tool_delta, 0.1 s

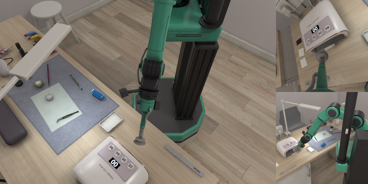R 4 717 331, -16 80 -58, -42 48 77, 40. Camera 812, 0 79 62, 100 0 0

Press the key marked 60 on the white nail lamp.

R525485484499501502500
